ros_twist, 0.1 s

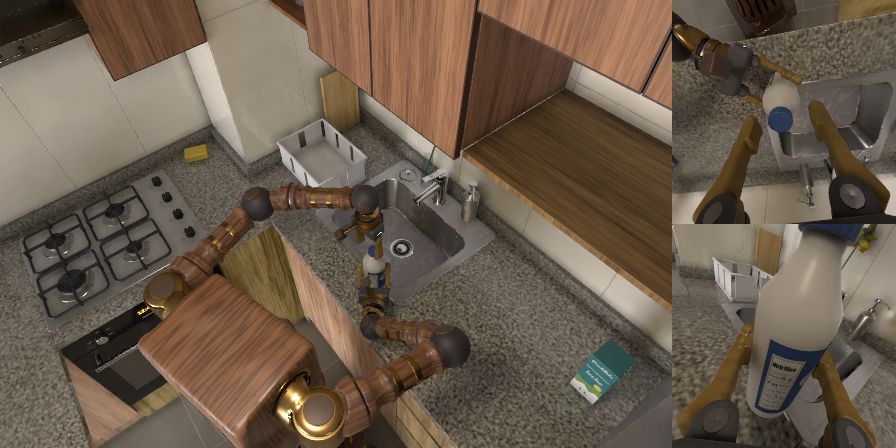R 524 -15 1015, 81 57 -12, 57 -82 -1, 66. L 511 -11 1145, 2 0 -100, 17 98 1, 60. Camera -112 -517 2272, 44 44 -78, 62 -78 -9

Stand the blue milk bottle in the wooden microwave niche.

right_twist: {linear: {x: 0.008, y: -0.017, z: 0.060}, angular: {x: 0.00, y: 0.00, z: -0.17}}
right_gripper: {position: 0.057}
left_twist: {linear: {x: -0.143, y: 0.167, z: 0.024}, angular: {x: -0.13, y: -0.41, z: 0.01}}
left_gripper: {position: 0.060}
